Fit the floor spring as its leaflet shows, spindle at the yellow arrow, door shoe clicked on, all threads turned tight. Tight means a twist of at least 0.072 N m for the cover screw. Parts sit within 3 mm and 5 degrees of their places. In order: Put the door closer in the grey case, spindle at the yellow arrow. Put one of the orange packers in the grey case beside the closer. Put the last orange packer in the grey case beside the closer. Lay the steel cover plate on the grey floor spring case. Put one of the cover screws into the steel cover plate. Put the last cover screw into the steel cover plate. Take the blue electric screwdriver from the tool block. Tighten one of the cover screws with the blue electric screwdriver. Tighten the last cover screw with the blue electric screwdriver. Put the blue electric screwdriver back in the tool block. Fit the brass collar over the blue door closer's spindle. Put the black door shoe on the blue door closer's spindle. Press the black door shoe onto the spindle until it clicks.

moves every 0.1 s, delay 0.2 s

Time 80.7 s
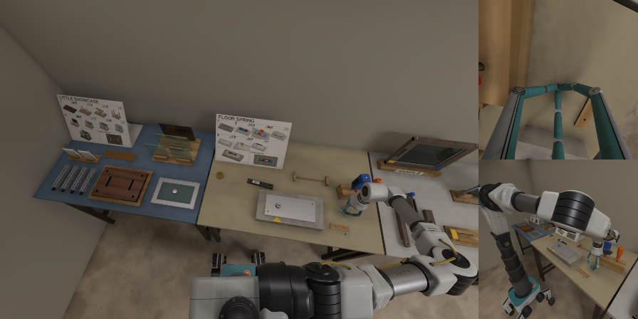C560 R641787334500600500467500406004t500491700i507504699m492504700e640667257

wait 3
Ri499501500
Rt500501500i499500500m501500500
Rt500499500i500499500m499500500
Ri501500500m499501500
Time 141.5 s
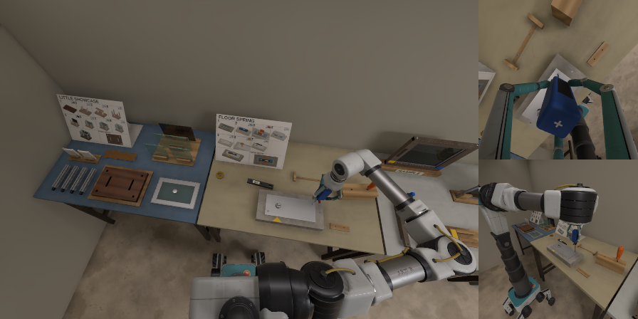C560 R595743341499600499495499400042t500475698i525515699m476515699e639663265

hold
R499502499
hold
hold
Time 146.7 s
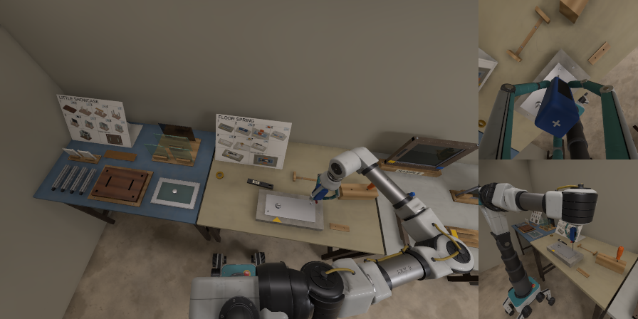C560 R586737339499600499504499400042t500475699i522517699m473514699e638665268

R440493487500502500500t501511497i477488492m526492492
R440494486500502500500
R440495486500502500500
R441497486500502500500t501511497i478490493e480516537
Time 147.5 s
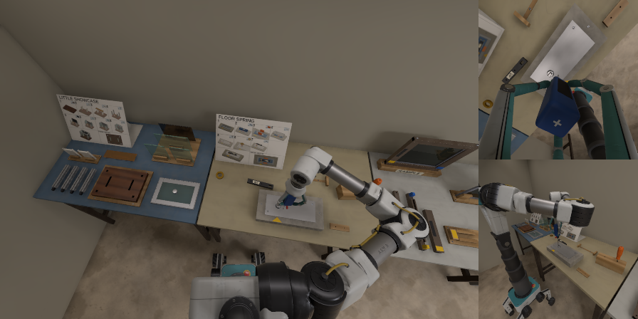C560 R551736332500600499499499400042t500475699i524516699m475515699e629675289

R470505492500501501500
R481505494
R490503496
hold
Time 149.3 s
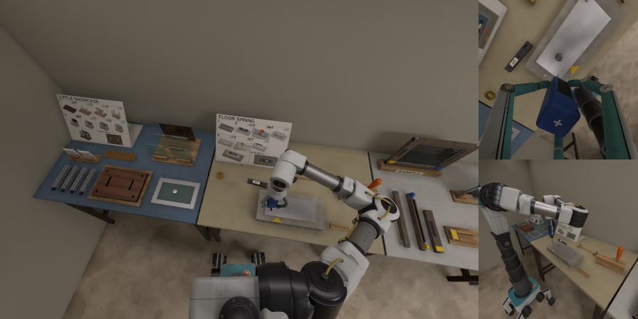C560 R535740332500600500498500400042t500475699i525515699m475515699e617683303

R499501499
R499502499
R499502499
R499501499
hold
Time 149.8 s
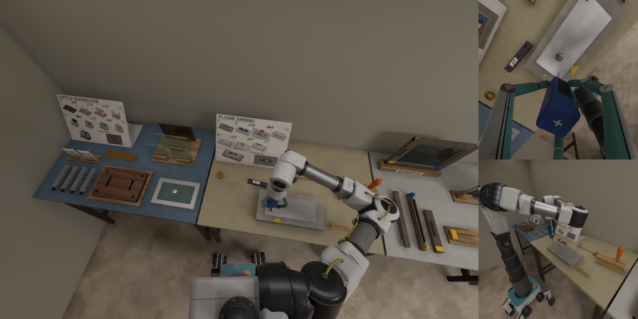C560 R535741332500600500498500400042t500475699i525515699m475515699e617684303

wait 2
R499499499
R499500499
R499501499
hold
R499501499
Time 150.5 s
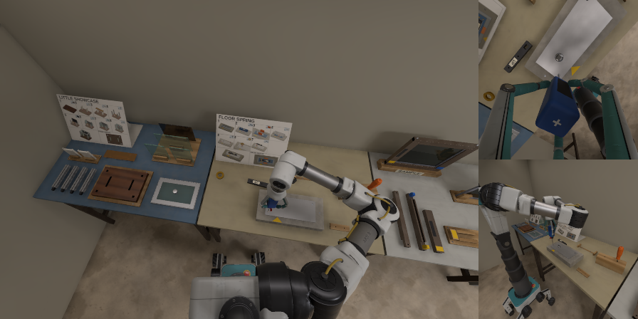C560 R535742332500600500498500400042t500475699i525516699m476515699e618684302

R499501499500501500500
R499502499
hold
hold
Ri476490493
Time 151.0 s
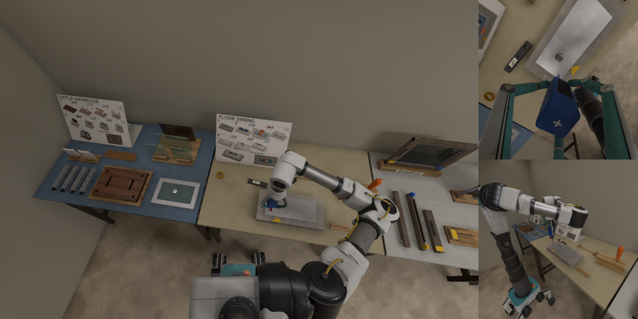C560 R535742332499600500497500400042t500475699i525515699m476516699e618684303

hold
hold
hold
hold
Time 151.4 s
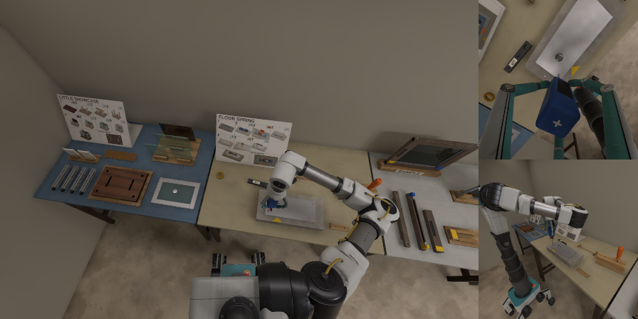C560 R535742332499600500497500400042t500475699i525515699m476516699e618684303

hold
R499502499
R499502499500501499500
hold
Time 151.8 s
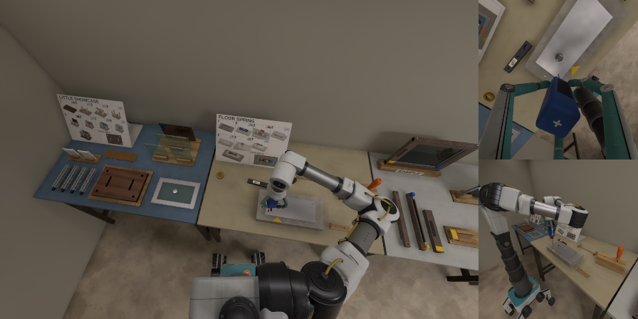C560 R535742332499600500497500400042t500475699i525515699m476516699e618684303

Rt501510498i475491493m524491493
hold
hold
hold
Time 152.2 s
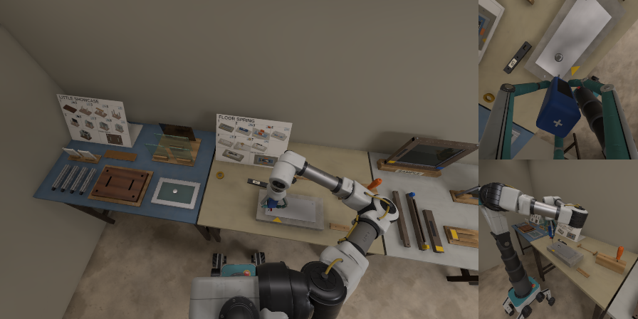C560 R536742332500600500496500400042t500475699i525515699m476516699e617684303

hold
hold
hold
hold
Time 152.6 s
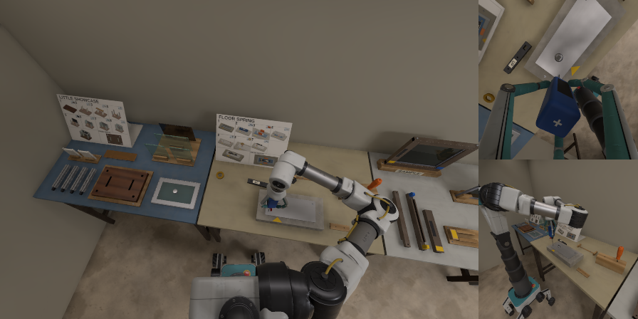C560 R536743332500600500496500400042t500475699i525515699m476516699e617684303

R499501499500501500500
hold
R499502499
Rt501510497i475492493m523490493
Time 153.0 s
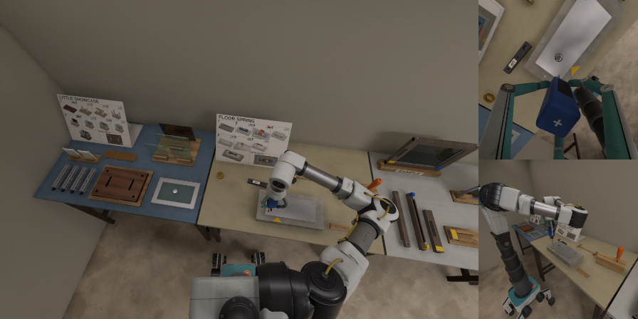C560 R536743332500600500495500400042t500475699i525515699m476516699e617684303

hold
hold
hold
hold
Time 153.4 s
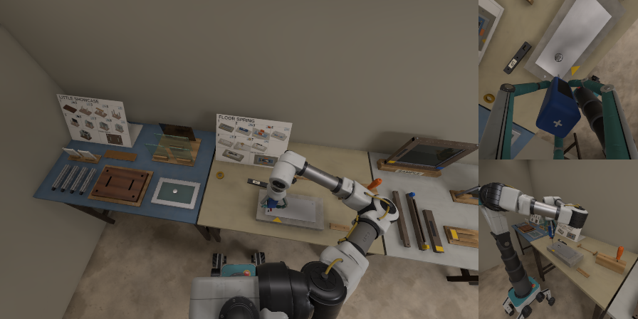C560 R536743332500600500495500400042t500475698i525516699m476516699e618685303

hold
hold
R499501498501501500500
hold
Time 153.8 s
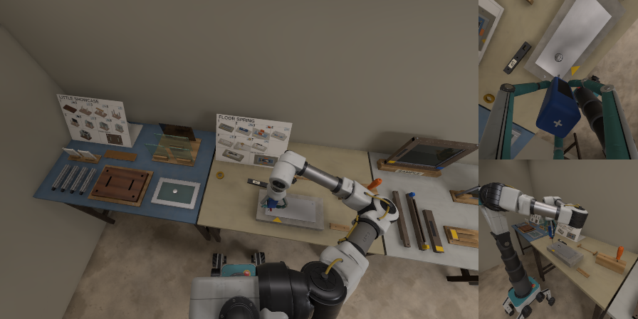C560 R536743332500600500495500400042t500476698i525516699m476516699e618685303

hold
R499502499
hold
hold
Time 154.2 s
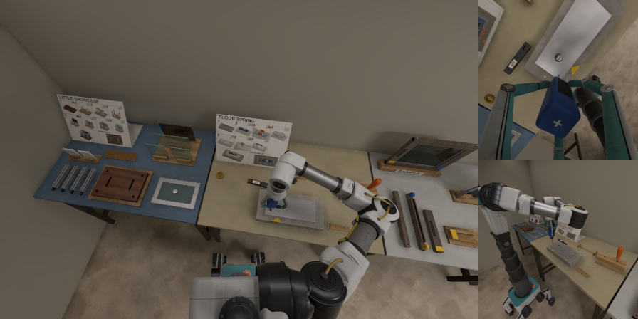C560 R536743332500600501494501400042t500475698i525516699m476516699e618685303

hold
hold
hold
Rt501509498i476490493m524491493
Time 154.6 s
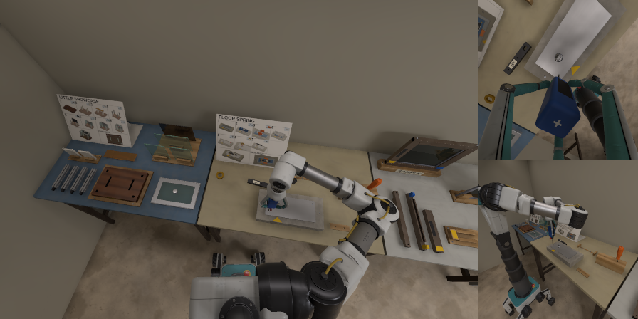C560 R536743332500600501494501400042t500475698i525516699m476516699e618685303

R498502499500501500500
hold
hold
R499501499
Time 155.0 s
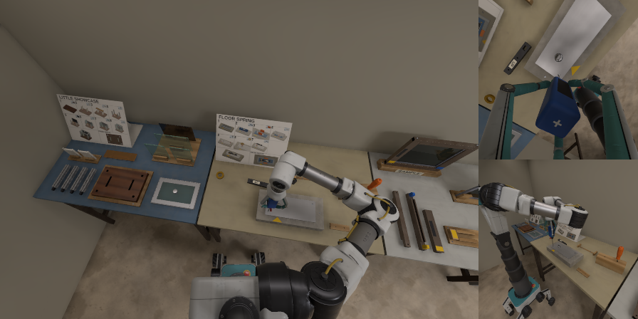C560 R535743332500600500494500400042t500475699i525516699m476516699e618685303

hold
R499502498
hold
hold
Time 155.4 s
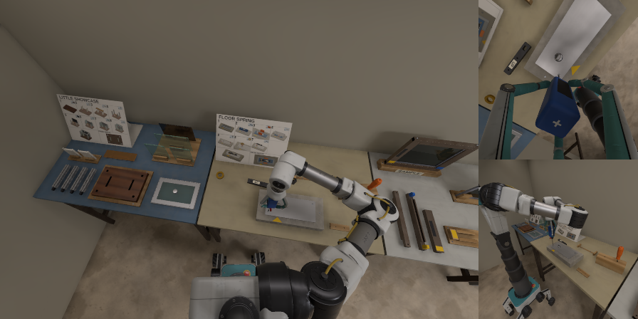C560 R535743332500600500494500400042t500475699i525516699m476516699e618685303

R499501499
hold
R499502499
hold
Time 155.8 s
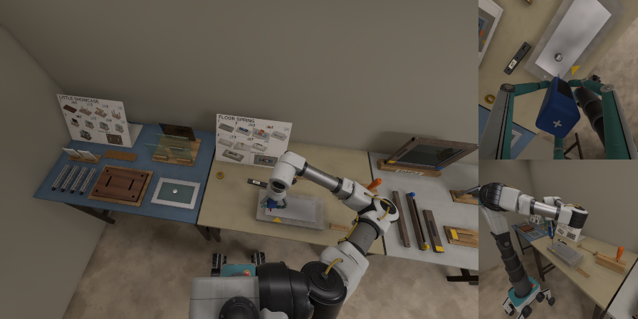C560 R535743332500600500494500400042t500475699i525516699m476516699e618685303

hold
R499501499500501500500
R499502499
hold
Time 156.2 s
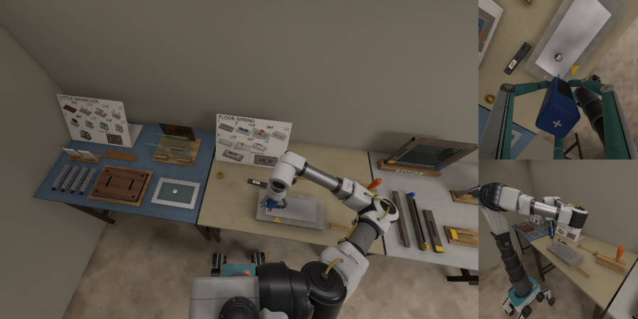C560 R535743332500600500494500400042t500475699i525516699m476516699e618685303

hold
hold
hold
hold
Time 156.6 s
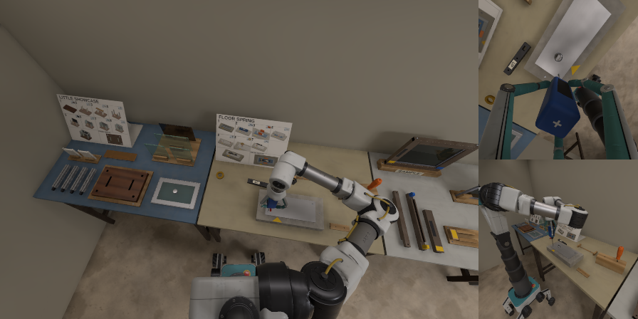C560 R535743332500600500493500400042t500475699i525516699m476516699e618685303

hold
hold
hold
hold
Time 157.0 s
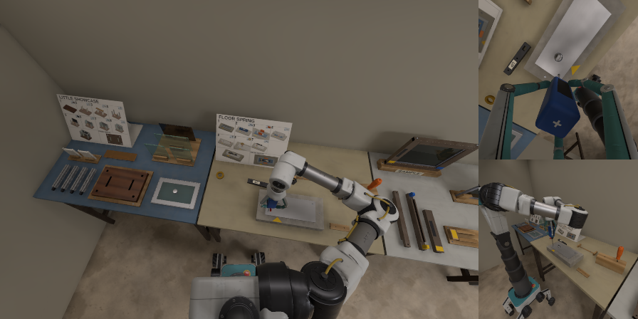C560 R535743332500600500493500400042t500475699i525516699m476516699e618685303

hold
hold
hold
R499502499500501500500
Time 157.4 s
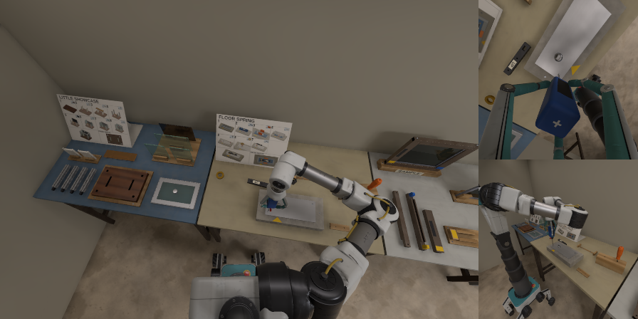C560 R535743332500600500493500400042t500475699i525516699m476516699e618685302

hold
hold
hold
R499498499500500500500t501509498i474493493
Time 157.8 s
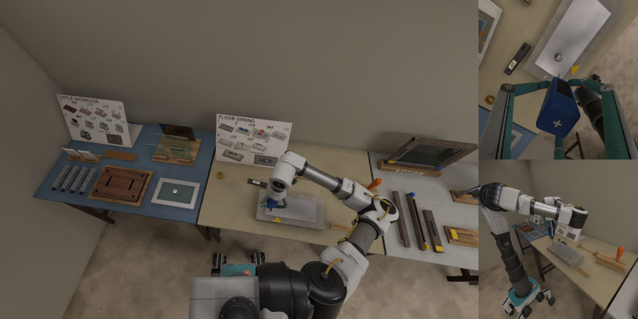C560 R535743332500600500492500400042t500475699i526515699m477517698e618685303

hold
Rt501509498i472496493m520487493
hold
Rt501509497i470497492m519485493
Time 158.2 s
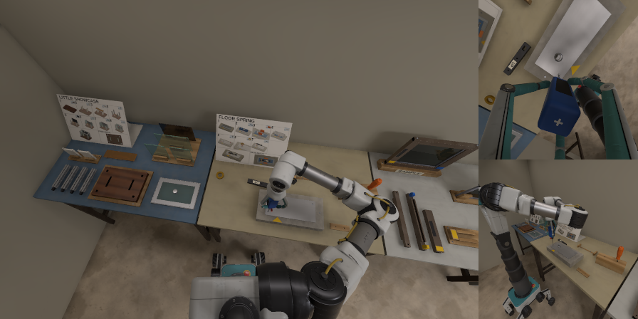C560 R535743332500600500493500400043t500475699i528513699m479519698e618685302

R499499499500500500500t501510497
R499498499500494500500t501510497i471497492
R499497499500489500500t501510498m520486493
R498494499501489500500
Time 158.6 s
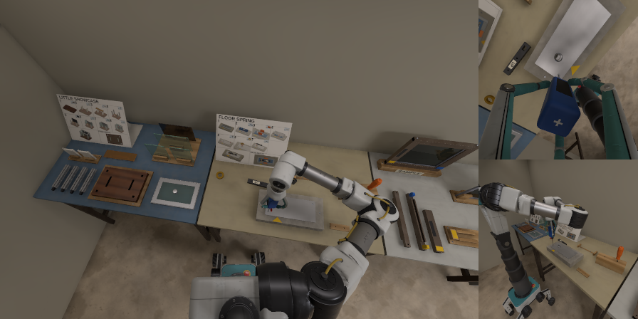C560 R535743332500600500494500400042t500475698i527514699m478517698e617685302

R500489499
R507482501
R517475504500500500500t501509497i473492492m524489492
R532474508500501500500t501509497i475489492m525491492
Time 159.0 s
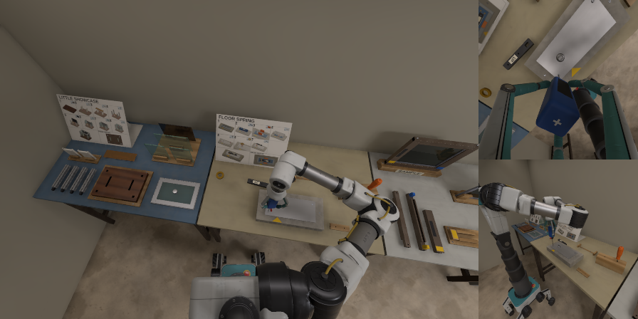C560 R535742332500600500505500400043t500475699i523517699m474514699e617684302

R544477511t501509498i477489493m526492493
R554481514500501500500
R558483514500501500500t501509498m527493492
R560486515
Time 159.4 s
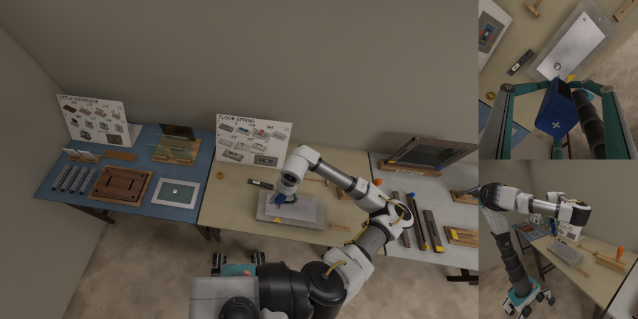C560 R547735335499600500504500400042t500475699i522517699m473514699e623679297

R561488515500502499500t501509497i478489493m527493492
R561490515
R561491516501502499500
R561492516
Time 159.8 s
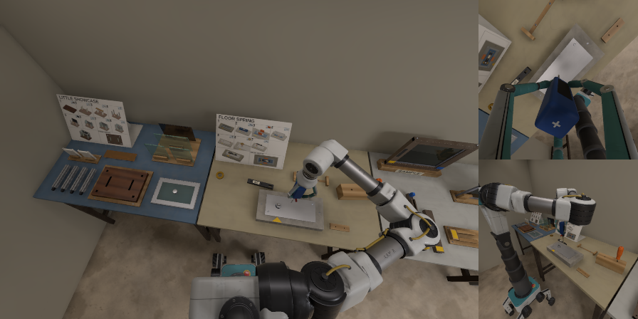C560 R569730341499600500502500400042t500475698i523516699m474515699e633670281

R561493515
R561494515501501499500
R561495515
R561496516501502499500
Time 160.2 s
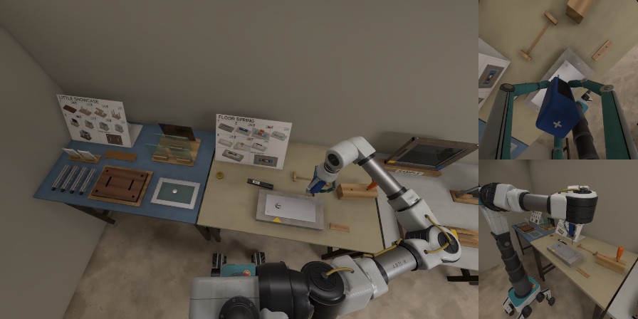C560 R590729346499600500501500400042t500475698i524516699m474515699e637665271

R561497516
R561498516500502500500
R562499515
R561500515
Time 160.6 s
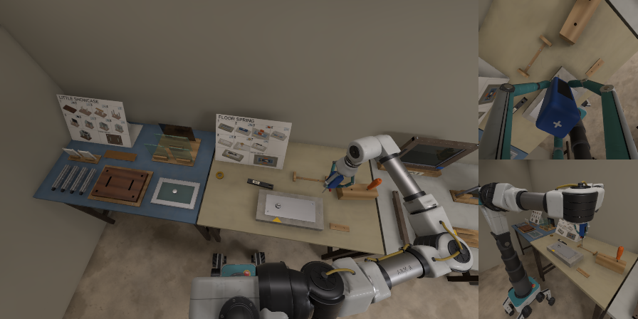C560 R608728351499600501499501400042t500475698i524516699m474515699e638663268

R561501515501501499500
R560503515
R558505515501501499500i478490493m527493492
R551508512
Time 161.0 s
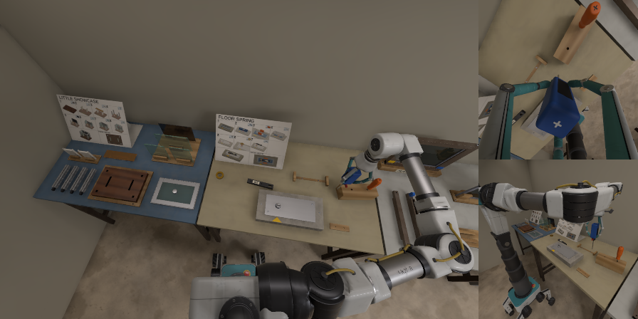C560 R631730357499600500498500400042t500475698i524516699m475515699e638663268

R542510510500501499500
R528511506e497502510
R517510503e498501507
R507506501
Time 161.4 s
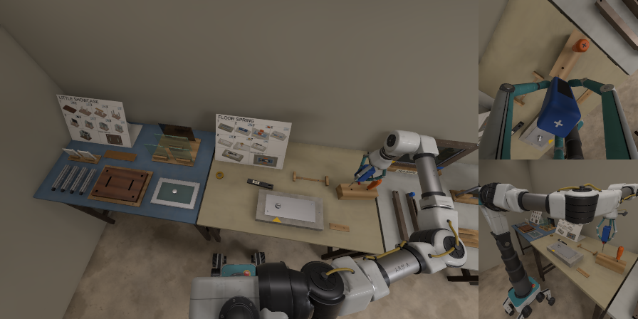C560 R645733361499600500497500400042t500475698i525515699m476516699e637664271

Ri475492493m525491492
hold
hold
hold
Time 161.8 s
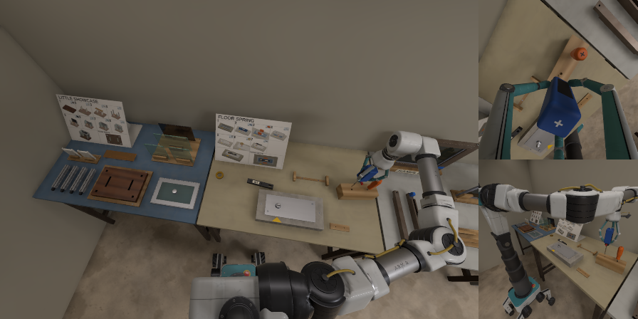C560 R649735361499600500497500400042t500475698i525515699m476516699e636664272

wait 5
R498497499
hold
Rt501509498i475492493m524490492
hold
hold
R500499497
R501501495
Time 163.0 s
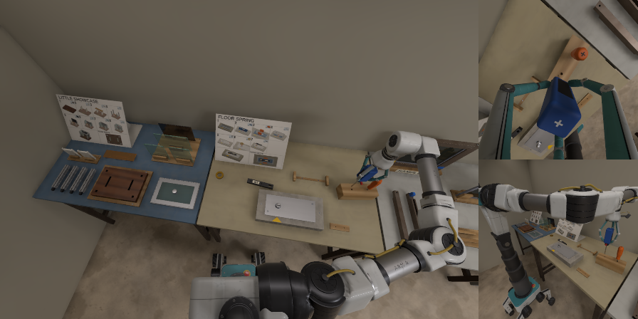C560 R649735362500600500497500400042t500475698i525516699m476516699e636664272

R503504493
R503505492
R503507494499501500500
R501509496
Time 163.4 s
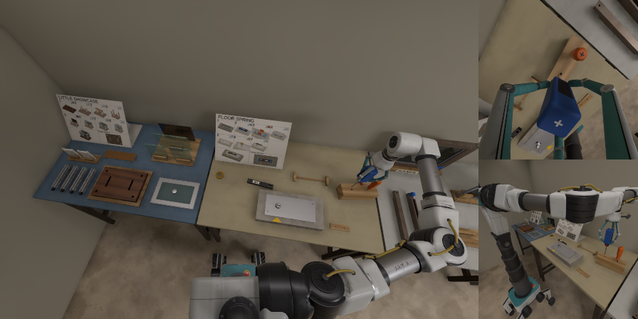C560 R649736361500600500497500400042t500475698i525516699m475516699e637664271

R500513498
R499517498500500500500
R499521498
R499523498
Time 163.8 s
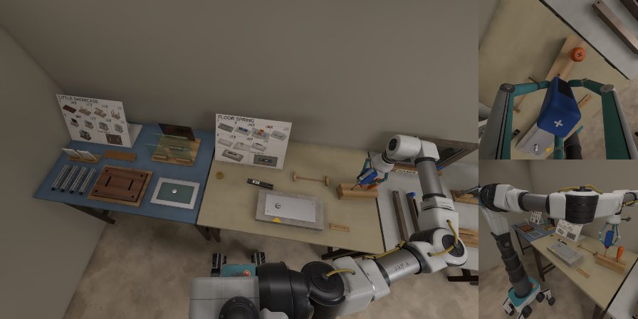C560 R650740360499600500496500400042t500475698i525516699m475516699e637664271

R498524499
R498522499
R498517499
R498510499
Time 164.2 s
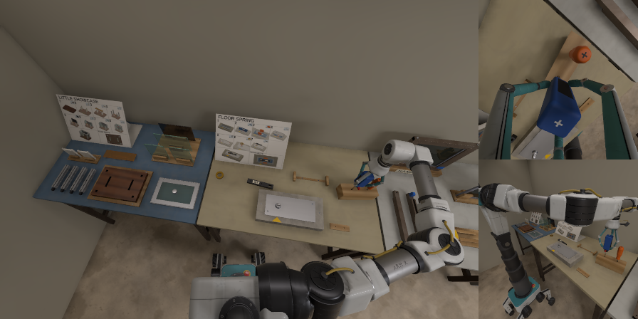C560 R650748359499600499496499400042t500475698i525516699m475516699e636667271

R498504499
hold
hold
hold
